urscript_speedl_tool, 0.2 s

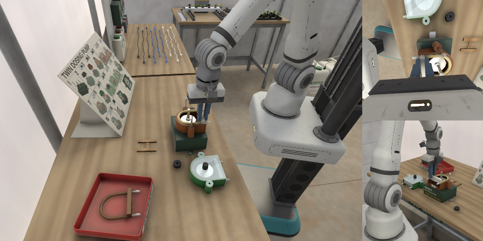R 88 452 561, 0 100 0, -99 0 -15, 11. Base. Camera 575, 2 64 77, 100 -3 0

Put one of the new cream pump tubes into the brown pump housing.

speedl(in_tool([-0.004, 0.001, 0.023, 0.00, 0.00, 0.00]), a=5)
rq_move(255)
set_base([0.000, 0.000, 0.00])
